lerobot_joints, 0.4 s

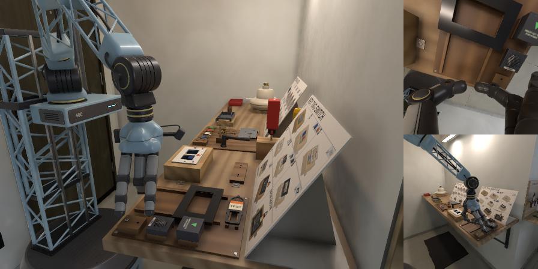R joints 43 44 20 91 -18 48 51, 700 -356 61, 0 1 -100, 39 -92 0, 14, tips 0 -20 158, 30 125 157, 0 17 160, -30 125 157. Torso joints 510. Base. Camera 1051 -843 384, -36 88 -30, 93 37 -1
{"j1.pos": 42.8, "j2.pos": 44.0, "j3.pos": 20.0, "j4.pos": 91.1, "j5.pos": -18.1, "j6.pos": 48.3, "j7.pos": 51.4, "grip.pos": 9, "thumb_x.pos": 0.0, "thumb_y.pos": -20.0, "thumb_z.pos": 158.0, "index_x.pos": 30.3, "index_y.pos": 124.8, "index_z.pos": 156.9, "middle_x.pos": 0.0, "middle_y.pos": 17.4, "middle_z.pos": 159.9, "ring_x.pos": -30.3, "ring_y.pos": 124.5, "ring_z.pos": 156.7, "t1.pos": 509.5, "forward.pos": 0.0, "left.pos": 0.0, "turn_left.pos": 0.0}

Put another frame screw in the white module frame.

{"j1.pos": 44.7, "j2.pos": 47.8, "j3.pos": 16.5, "j4.pos": 83.6, "j5.pos": -16.0, "j6.pos": 50.6, "j7.pos": 57.7, "grip.pos": 9, "thumb_x.pos": 0.0, "thumb_y.pos": -20.4, "thumb_z.pos": 158.4, "index_x.pos": 30.3, "index_y.pos": 124.0, "index_z.pos": 157.3, "middle_x.pos": 0.0, "middle_y.pos": 17.6, "middle_z.pos": 159.8, "ring_x.pos": -30.3, "ring_y.pos": 124.1, "ring_z.pos": 157.1, "t1.pos": 509.6, "forward.pos": -0.1, "left.pos": 0.0, "turn_left.pos": 0.0}
